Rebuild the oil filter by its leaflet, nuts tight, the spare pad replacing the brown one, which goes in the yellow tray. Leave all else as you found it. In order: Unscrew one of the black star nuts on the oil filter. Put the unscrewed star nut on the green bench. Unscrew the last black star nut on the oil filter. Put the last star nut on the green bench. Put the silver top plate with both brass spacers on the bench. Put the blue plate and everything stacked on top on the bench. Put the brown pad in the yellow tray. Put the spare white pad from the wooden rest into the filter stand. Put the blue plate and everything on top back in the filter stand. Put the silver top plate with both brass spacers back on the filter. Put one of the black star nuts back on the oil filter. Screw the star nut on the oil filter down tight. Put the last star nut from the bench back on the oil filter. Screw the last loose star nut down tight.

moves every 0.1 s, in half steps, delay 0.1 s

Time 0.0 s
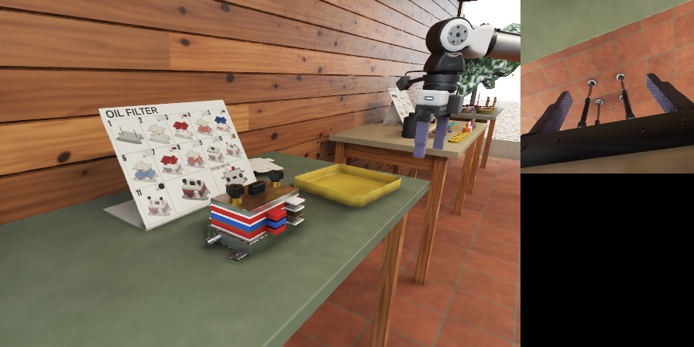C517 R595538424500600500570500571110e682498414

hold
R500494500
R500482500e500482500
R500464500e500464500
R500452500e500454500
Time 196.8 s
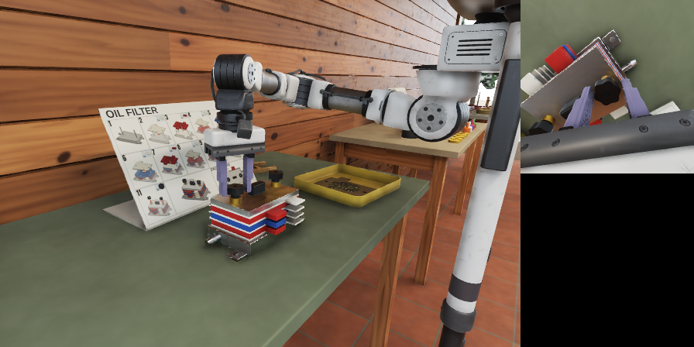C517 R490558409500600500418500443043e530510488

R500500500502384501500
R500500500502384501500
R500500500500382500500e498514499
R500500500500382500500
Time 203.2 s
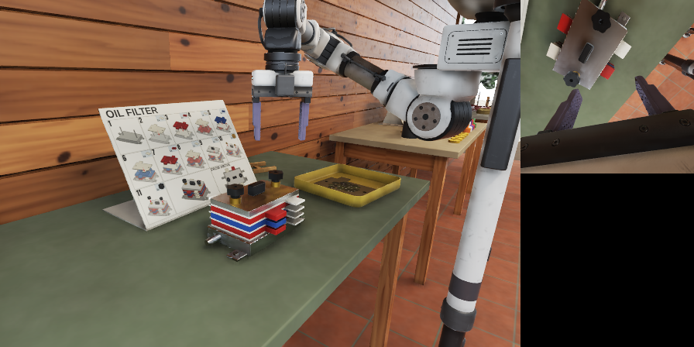C517 R512530414500600500599500511080e547481496

hold
hold
hold
hold
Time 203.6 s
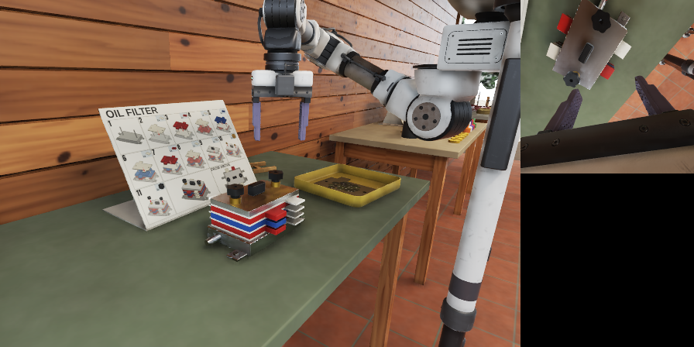C517 R512530414500600500599500511080e547481496

hold
hold
hold
hold
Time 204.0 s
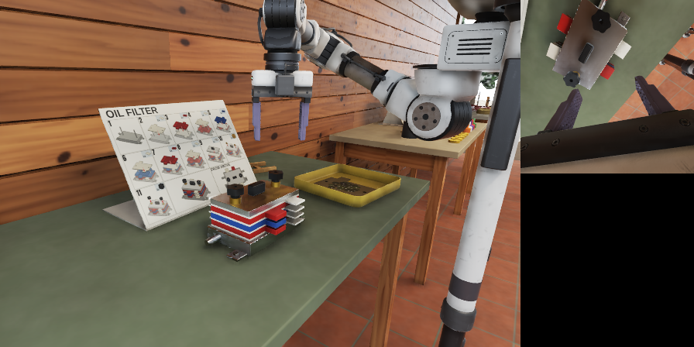C517 R512530414500600500599500511080e547481496

done
